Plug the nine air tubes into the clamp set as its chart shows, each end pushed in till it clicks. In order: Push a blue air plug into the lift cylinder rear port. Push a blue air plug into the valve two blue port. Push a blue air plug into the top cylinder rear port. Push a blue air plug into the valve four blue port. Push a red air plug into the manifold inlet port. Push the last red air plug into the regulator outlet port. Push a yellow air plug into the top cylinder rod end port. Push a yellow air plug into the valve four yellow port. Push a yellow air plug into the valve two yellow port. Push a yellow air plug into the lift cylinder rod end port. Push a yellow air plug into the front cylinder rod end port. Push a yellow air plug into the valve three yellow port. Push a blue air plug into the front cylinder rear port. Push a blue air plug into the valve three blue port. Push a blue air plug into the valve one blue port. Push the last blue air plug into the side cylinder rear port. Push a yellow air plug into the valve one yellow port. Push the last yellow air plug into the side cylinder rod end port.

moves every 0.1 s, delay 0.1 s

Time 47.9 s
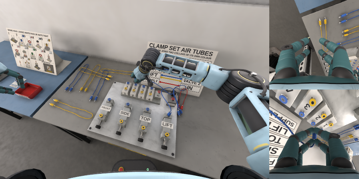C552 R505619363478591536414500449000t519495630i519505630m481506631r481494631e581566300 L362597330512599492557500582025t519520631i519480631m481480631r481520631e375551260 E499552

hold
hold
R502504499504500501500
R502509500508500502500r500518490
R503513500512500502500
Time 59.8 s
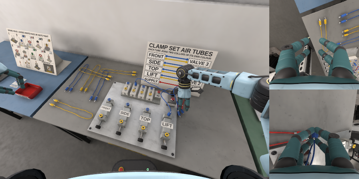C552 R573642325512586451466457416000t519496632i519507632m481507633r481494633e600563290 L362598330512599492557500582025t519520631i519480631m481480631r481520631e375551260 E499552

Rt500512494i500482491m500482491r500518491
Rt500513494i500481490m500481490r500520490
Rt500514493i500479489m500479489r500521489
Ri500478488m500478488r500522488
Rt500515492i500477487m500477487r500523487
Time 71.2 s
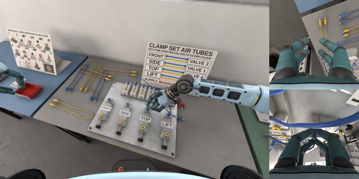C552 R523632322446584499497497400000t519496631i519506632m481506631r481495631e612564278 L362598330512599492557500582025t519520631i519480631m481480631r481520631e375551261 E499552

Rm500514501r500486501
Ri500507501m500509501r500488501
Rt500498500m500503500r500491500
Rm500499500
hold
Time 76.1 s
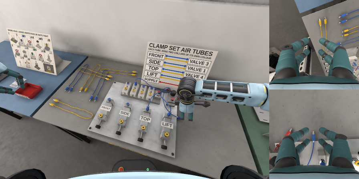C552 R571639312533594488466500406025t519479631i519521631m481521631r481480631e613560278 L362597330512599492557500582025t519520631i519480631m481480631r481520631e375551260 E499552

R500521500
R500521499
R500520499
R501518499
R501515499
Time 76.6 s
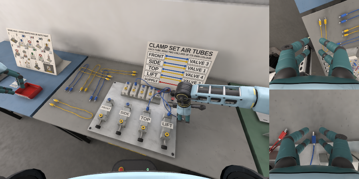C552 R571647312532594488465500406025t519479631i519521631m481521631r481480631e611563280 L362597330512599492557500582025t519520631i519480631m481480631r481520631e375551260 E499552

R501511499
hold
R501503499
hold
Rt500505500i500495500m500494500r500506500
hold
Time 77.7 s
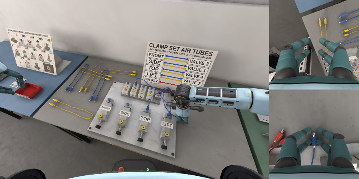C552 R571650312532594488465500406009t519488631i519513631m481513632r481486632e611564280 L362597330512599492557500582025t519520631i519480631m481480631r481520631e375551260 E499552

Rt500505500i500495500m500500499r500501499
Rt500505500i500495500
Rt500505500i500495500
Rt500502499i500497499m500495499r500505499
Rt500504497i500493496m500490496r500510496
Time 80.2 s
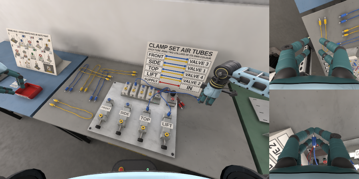C552 R599630328508600495447500415000t519494630i519507630m481513631r481487631e622556262 L362597330512599492557500582025t519520631i519480631m481480631r481520631e375551260 E499552

hold
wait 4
R499499499
hold
hold
hold
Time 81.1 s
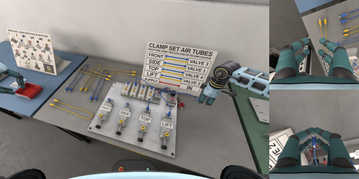C552 R599631328508600495447500415000t519494630i519507630m481513631r481487631e622556262 L362598330512599492557500582025t519520631i519480631m481480631r481520631e375551260 E499552

hold
R499501495
R497504491501501500500
R494509484502505501500t500501499i500497499
R491515479503510503500
R488518477503513504500
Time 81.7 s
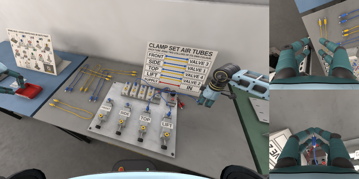C552 R597632325507600496445501417000t519494630i519507630m481513631r481487631e622557260 L362598330512599492557500582025t519520631i519480631m481480631r481520631e375551260 E499552

R487520478504516505500
R486520480504516505500t500502500
R485520482504516505500
R485518483504515505500
R485516484504514504500t500502499
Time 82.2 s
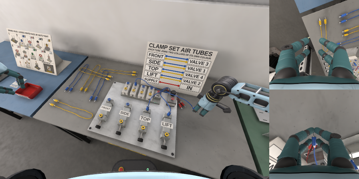C552 R590642317500600501426501433000t519494631i519507630m481513631r481487631e624559253 L362598330512599492557500582025t519520631i519480631m481480631r481520631e375551261 E499552

R486515485503513504500
R486514486503512503500
R486514486502509503500
R485514487502506502500
R488513489
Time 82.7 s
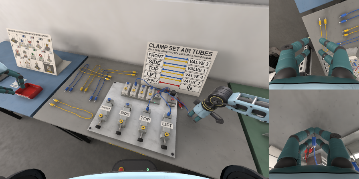C552 R585647312497600505417501444000t519494630i519507630m481513631r481487631e625559251 L362598330512599492557500582025t519520631i519480631m481480631r481520631e375551261 E499552

R490511492
R495507494t500498500i500501499m500497498r500503498
Rt500491500i500508500m500503499r500497499
Rt500486501i500513501m500507500r500493500
Ri500512501m500508500r500493500
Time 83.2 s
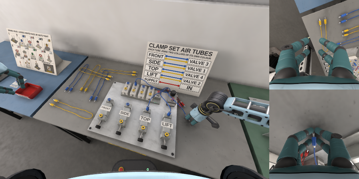C552 R582651310496600506416500446005t519489630i519511630m481514631r481486631e624560252 L362598330512599492557500582025t519520631i519480631m481480631r481520631e375551261 E499552

Rm500506500
Rm500503500
hold
R500499499
R500494499
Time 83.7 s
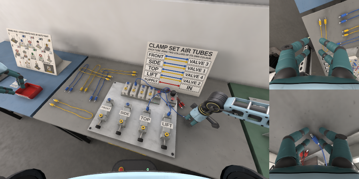C552 R582651310496600506416500446024t519480631i519521631m481521631r481479631e624560252 L362598330512599492557500582025t519520631i519480631m481480631r481520631e375551261 E499552

R500488500499500500500
R499480502495500497500
R498475504489500492500
R495472506482500488500
R494472508477500484500e479497555
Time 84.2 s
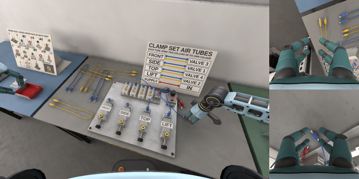C552 R581644310501600499416500446025t519480631i519521631m481521631r481479631e624560254 L362597330512599492557500582025t519520631i519480631m481480631r481520631e375551261 E499552

R493474510474500482500
R493477511473500481500
R493482510472500481500
R493486508473500482500
R494491506476500484500
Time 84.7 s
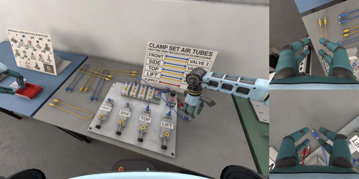C552 R579635314524590463416500446025t519480631i519521631m481521631r481479631e614559276 L362598330512599492557500582025t519520631i519480631m481480631r481520631e375551260 E499552

R495495504481500487500e464502534
Re475500522 Le501503503
R499499500495499496500
hold
hold
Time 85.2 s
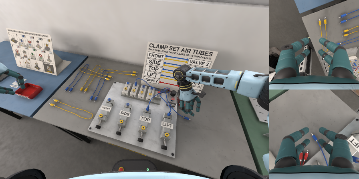C552 R578633315535576445416500446025t519480631i519521631m481521631r481479631e602560289 L362598330512599492557500582025t519520631i519480631m481480631r481520631e375552260 E499552

hold
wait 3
R502500499
R503500499
hold
hold
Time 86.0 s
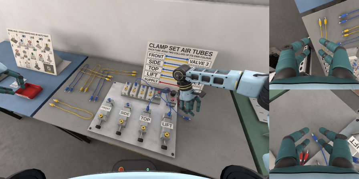C552 R578633315536576445416500445025t519480631i519521631m481521631r481479631e602560290 L362598330512599492557500582025t519520631i519480631m481480631r481520631e375552260 E499552

hold
hold
R499504498499493498500t500502499i500497499m500498499r500502499
R498508497497485497500t500506498i500492498m500493498r500508498
R496511497496479496500t500502500i500498500m500498500r500502500
R496511497496477495500t500504499i500495499m500495499r500505499
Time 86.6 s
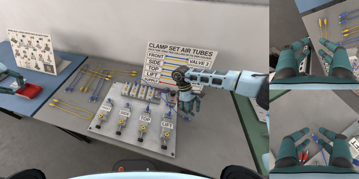C552 R578634315542574448422501438018t519483630i519517630m481518630r481483630e599561291 L362598330512599492557500582025t519520631i519480631m481480631r481520631e375552260 E499552

R496512497496476495500t500499501i500501501m500500501r500499501
R496512496496476495500t500502499i500497499m500497499r500503499
R496512496496476496500t500498501i500502501m500502501r500498501
R496513496497478496500t500499501i500501501m500501501r500499501
R497519497498484497500t500499501
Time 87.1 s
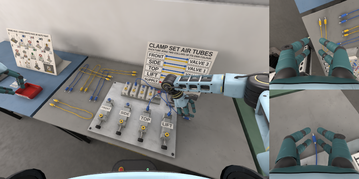C552 R577639314561568459444501417015t519484630i519515630m481516630r481484630e594563294 L362598330512599492557500582025t519520631i519480631m481480631r481520631e375552260 E499552

R499524498
R500525499
R501521499
R501515499
R501509499
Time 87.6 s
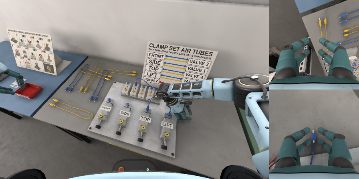C552 R576648314568565467456500410018t519483631i519517631m481517631r481483631e589568296 L362598330512599492557500582025t519520631i519480631m481480631r481520631e375552260 E499552

hold
hold
hold
hold
hold
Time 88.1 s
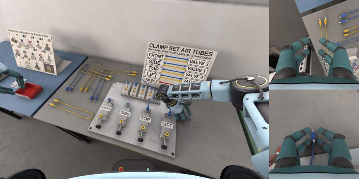C552 R576649314568565467457500410018t519483631i519517631m481517631r481483631e589568297 L362598330512599492557500582025t519520631i519480631m481480631r481520631e375552261 E499552

Rt500505500i500494500m500495500r500505500
hold
Rt500506500i500494500
Rt500506500i500494500m500494500r500506500
Rt500506500i500494500m500494500r500506500
Rt500506500i500494500m500493500
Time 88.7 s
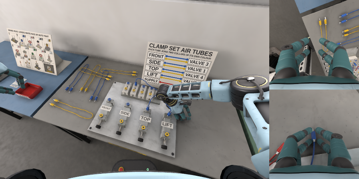C552 R576649314568565467457500410005t519489631i519511631m481516632r481487631e589568297 L362598330512599492557500582025t519520631i519480631m481480631r481520631e376552261 E499552

Rt500505500i500495500m500492499r500506500
Rm500491499r500505500
Ri500497499m500491498
Rt500502499m500492499
R502501500t500506498i500492497m500492497r500505498
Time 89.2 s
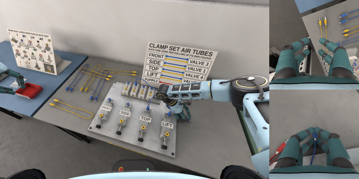C552 R576649314568565467457500410000t519494632i519507632m481512632r481495632e589568297 L362598330512599492557500582025t519520631i519480631m481480631r481520631e376552261 E499552

R502497500t500510495i500485493m500486493r500511494
R502490500t500514493i500479489m500480489r500518490
R502481499t500515492i500477487m500479489r500519489
R501477498
R501482498500500500500
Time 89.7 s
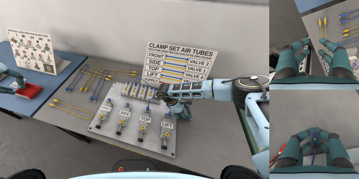C552 R576646314568566467457500410000t519496631i519506632m481508631r481497630e591566296 L362598330512599492557500582025t519520631i519480631m481480631r481520631e375552260 E499552

hold
hold
hold
hold
hold
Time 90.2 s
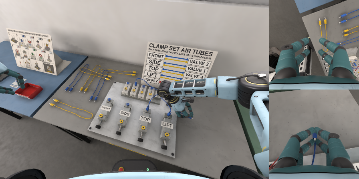C552 R576642314568565467457500410000t519496631i519506632m481508631r481497630e592564296 L362598330512599492557500582025t519520631i519480631m481480631r481520631e375552260 E499552

hold
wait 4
R501507499
R501514499
R501518499
R501516499t500514493i500478488m500481490
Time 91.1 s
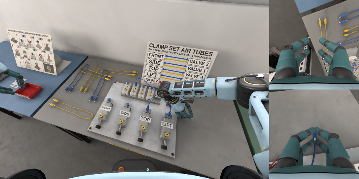C552 R576644314568565467457500410000t519496631i519506632m481508631r481497630e591565296 L362598330512599492557500582025t519520631i519480631m481480631r481520631e375552260 E499552

R500510499t500508496i500485492m500487494r500511494
Rt500496499i500500497m500499498r500497499
Rt500488500i500510499m500508500r500488501
Rt500488500i500511500m500509500r500486501
R501500499m500509501r500487501
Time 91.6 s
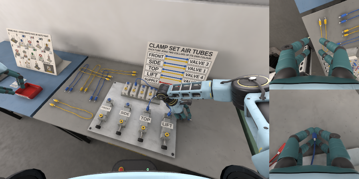C552 R576648314568565467457500410000t519492631i519508631m481510630r481493630e590568296 L362598330512599492557500582025t519520631i519480631m481480631r481520631e375552260 E499552

Ri500505500m500505500r500494500
Rm500502500
Rr500501500
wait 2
R501500497
R500500496
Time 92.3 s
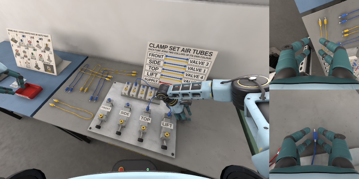C552 R576648314568565467457500410018t519483631i519517631m481518631r481483631e590568296 L362598330512599492557500582025t519520631i519480631m481480631r481520631e375552260 E499552

R500500496
hold
hold
Rt500506500i500495500m500495500r500505500
hold
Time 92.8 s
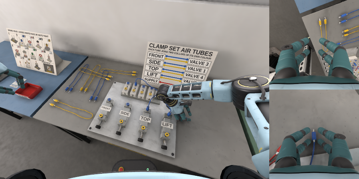C552 R576648313568565467457500410017t519484631i519516631m481517631r481484631e590568296 L362598330512599492557500582025t519520631i519480631m481480631r481520631e375552260 E499552

Rr500505500
Rt500506500i500495500m500495500r500506500
Rt500506500i500495500m500495500r500505500
Rt500506500r500506500
Rt500506500i500495500m500495500r500506500
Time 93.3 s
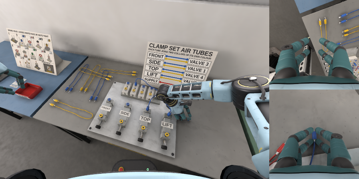C552 R576648313568565467457500410001t519492631i519510631m481511631r481491631e590568296 L362598330512599492557500582025t519520631i519480631m481480631r481520631e375552260 E499552

Rt500506500i500495500m500495500r500506500
R501499499t500506499i500495500m500494499r500507499
R501495499t500505499i500494500m500493499r500508499
R501490499i500492499m500494499
R501482499i500495498m500495498r500506498
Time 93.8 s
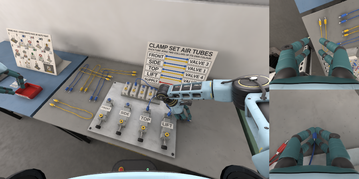C552 R576648313568565467457500410000t519496632i519509633m481511633r481493633e590568296 L362598330512599492557500582025t519520631i519480631m481480631r481520631e375552260 E499552

R501477499t500508496i500489495m500488495r500512494
R501481499t500513494i500482491m500481491r500518490
Rt500517491i500476487m500475487r500525486
Ri500476487m500475487r500525486
R501499499
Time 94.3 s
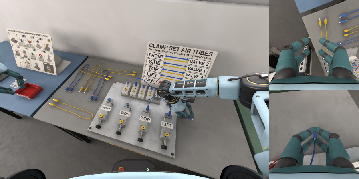C552 R576641313568566467457500410000t519497632i519508633m481510633r481494633e592564295 L362598330512599492557500582025t519520631i519480631m481480631r481520631e375552260 E499552

hold
Rm500475487
hold
hold
hold
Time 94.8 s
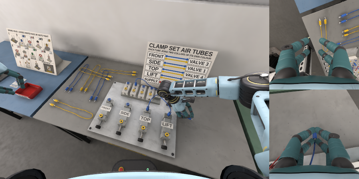C552 R576641313568565467457500410000t519497632i519508633m481510633r481494633e592564295 L362598330512599492557500582025t519520631i519480631m481480631r481520631e375552260 E499552

hold
hold
hold
hold
hold
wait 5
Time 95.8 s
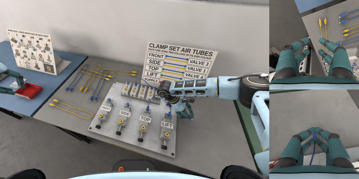C552 R576641313568565467457500410000t519497632i519508633m481510633r481494633e592564295 L362598330512599492557500582025t519520631i519480631m481480631r481520631e375552260 E499552

hold
hold
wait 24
R501492499
R501482500e503487500
R499463501e503472501
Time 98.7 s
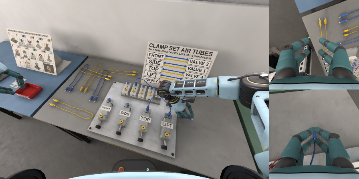C552 R576640313568565467457500410000t519497632i519508633m481510633r481494633e593563295 L362598330512599492557500582025t519520631i519480631m481480631r481520631e375552260 E499552

R497448504501499502500e502458501 Le501501502
R492442508503496507500e506452496
R489446513505492513500e510457491
R485456517506490518500
R484466520507488521500
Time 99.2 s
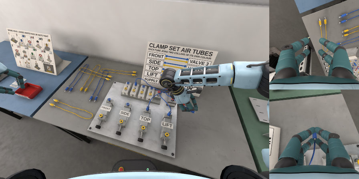C552 R573622316565571472460500408000t519497632i519508633m481510633r481494633e596548294 L362598330512599492557500582025t519520631i519480631m481480631r481520631e375552260 E499552

R481473523507487522500
R479477526506486523500
R475480529505486524500
R473484532505487524500
R471487534504487525500
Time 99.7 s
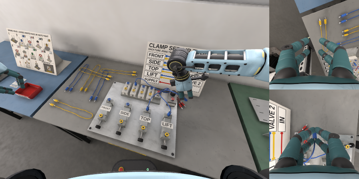C552 R563610328540591491480499402000t519497632i519508633m481510633r481494633e602542288 L362597330512599492557500582025t519520631i519480631m481480631r481520631e375552260 E499552

R470490536503487525500
R470493536502486525500
R470496536502486525500
R471498535501486525500
R472501533500487525500
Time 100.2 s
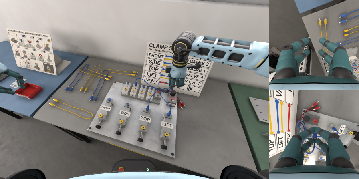C552 R551607342511599499497499400000t519497632i519508633m481510633r481494633e601544289 L362598330512599492557500582025t519520631i519480631m481480631r481520631e375552260 E499552

R474504530499487525500
R476506528498487526500
R479509526497487525500
R481512523496487524500
R485520518497490519500
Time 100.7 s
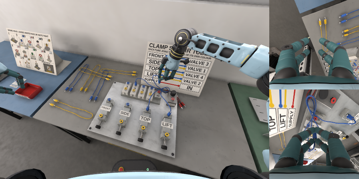C552 R540608355476597495517499401000t519497632i519508633m481510633r481494633e596550294 L362597330512599492557500582025t519520631i519480631m481480631r481520631e375552260 E499552

R488527513498493513500
R493529508499497507500
R496525503
R499516500
hold
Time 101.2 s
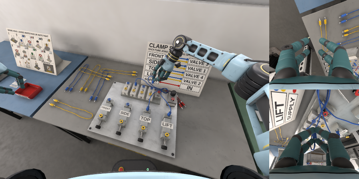C552 R534618361459591488527499404000t519497632i519508633m481510633r481494633e589559298 L362598330512599492557500582025t519520631i519480631m481480631r481520631e375552260 E499552

R501503498
hold
hold
hold
hold
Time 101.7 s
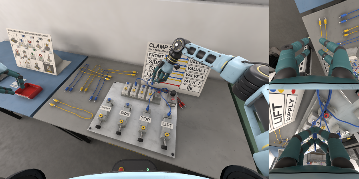C552 R534619361459591489527500404000t519497632i519508633m481510633r481494633e589560298 L362597330512599492557500582025t519520631i519480631m481480631r481520631e375552260 E499552

hold
hold
hold
hold
hold
R501499499
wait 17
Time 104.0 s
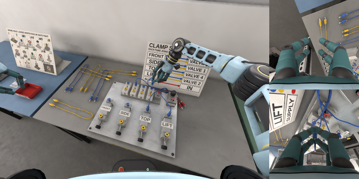C552 R534619361459591489527500404000t519497632i519508633m481510633r481494633e589560298 L362598330512599492557500582025t519520631i519480631m481480631r481520631e375552260 E499552

hold
hold
hold
hold
hold
hold
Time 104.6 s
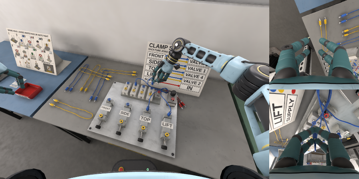C552 R534619361459591489527500404000t519497632i519508633m481510633r481494633e589560298 L362598330512599492557500582025t519520631i519480631m481480631r481520631e375552260 E499552

hold
hold
hold
hold
hold
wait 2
